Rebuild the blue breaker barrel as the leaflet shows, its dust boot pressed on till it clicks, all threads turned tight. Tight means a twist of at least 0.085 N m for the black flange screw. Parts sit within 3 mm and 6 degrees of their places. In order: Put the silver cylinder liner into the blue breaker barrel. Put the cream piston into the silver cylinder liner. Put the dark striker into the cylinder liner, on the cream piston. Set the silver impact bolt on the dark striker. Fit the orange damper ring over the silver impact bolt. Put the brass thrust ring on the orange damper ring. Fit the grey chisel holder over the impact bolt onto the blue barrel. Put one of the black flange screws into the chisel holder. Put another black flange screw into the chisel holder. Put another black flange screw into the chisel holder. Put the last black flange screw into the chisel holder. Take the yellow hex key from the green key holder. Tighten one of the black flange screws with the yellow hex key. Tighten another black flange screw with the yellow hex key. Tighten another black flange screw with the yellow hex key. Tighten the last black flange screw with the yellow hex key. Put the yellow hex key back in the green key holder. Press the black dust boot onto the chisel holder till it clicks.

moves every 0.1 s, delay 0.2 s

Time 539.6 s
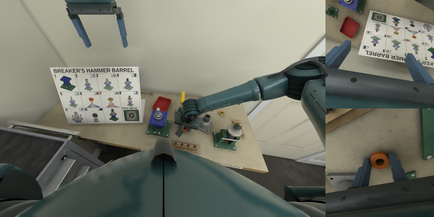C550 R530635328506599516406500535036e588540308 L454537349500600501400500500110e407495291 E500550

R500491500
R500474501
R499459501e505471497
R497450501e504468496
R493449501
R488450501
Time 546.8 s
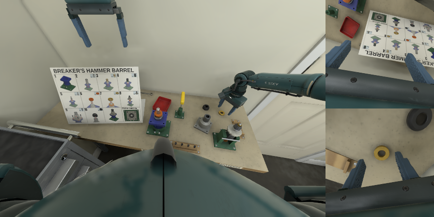C550 R590628355500600500451500587060e612540292 L454537349500600501400500500110e407495291 E500550

hold
hold
hold
R500505502
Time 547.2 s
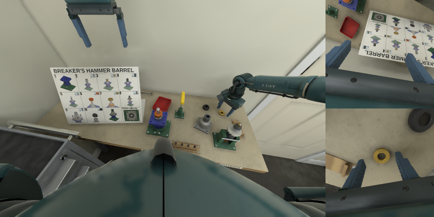C550 R590630355500600500451500587060e611541292 L454537349500600501400500500110e407495291 E500550

R499510504
R499513503
R499511501
R500507500
hold
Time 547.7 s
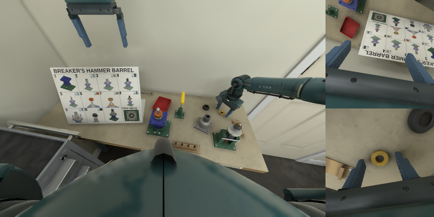C550 R589634356500600500451500587060e609543293 L454537349500600501400500500110e407495291 E500550

hold
hold
R501500500500500501460
R501500500500500501460
R500500500500500500460
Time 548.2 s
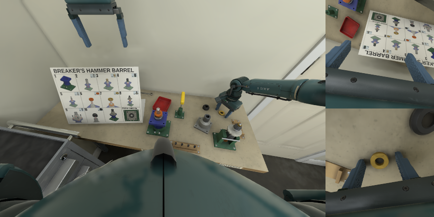C550 R589635356500600500451500587060e609544293 L454537349500600501400500500110e407495291 E500550

R500500500500500500460
R500500500500500500460
hold
hold
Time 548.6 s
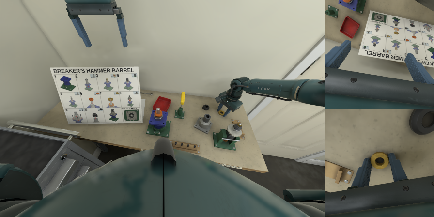C550 R589635356500600500451500587035e610544293 L454537349500600501400500500110e407495291 E500550

hold
R500491500500498500500
R499476500500495500500
R495463499500492500500
R490457497500490500500
